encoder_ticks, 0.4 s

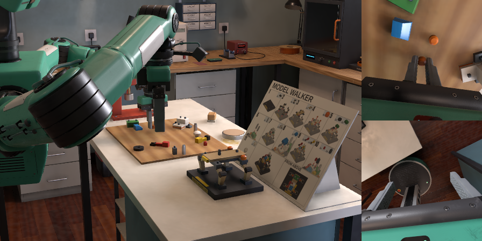R joints 133 65 -101 125 -59 103 -110, 398 -297 1111, 0 0 -100, -14 -99 0, 110. L joints 108 79 -120 96 92 -77 -58, 520 557 833, 0 -1 -100, 96 28 0, 16. Torso joints 545. Base. Camera 215 -1369 1425, 20 94 -28, 98 -21 -1
3557,2792,904,3470,1376,3217,793,110,3275,2943,682,3141,3099,1173,1390,16,545,0,0,2048

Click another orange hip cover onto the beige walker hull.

3556,2793,903,3471,1374,3215,793,110,3334,2914,705,3193,3123,1102,1461,0,546,0,0,2048
